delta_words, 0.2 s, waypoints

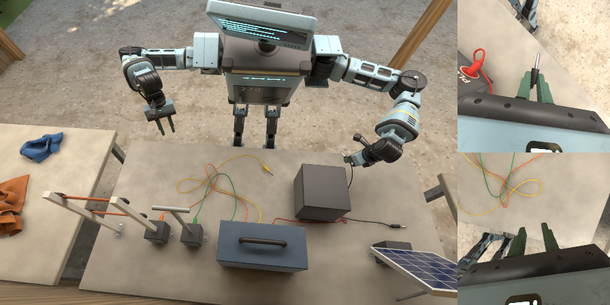R -269 767 557, 12 94 -33, -94 0 -34, 31. L 513 914 491, -17 93 33, 90 1 44, 13. Base. Camera 997, -2 86 50, 100 2 0

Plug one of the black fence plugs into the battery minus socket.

R right 0 cw 1 L left 15 up 1 away 3 ccw 10 close 13 B500499500
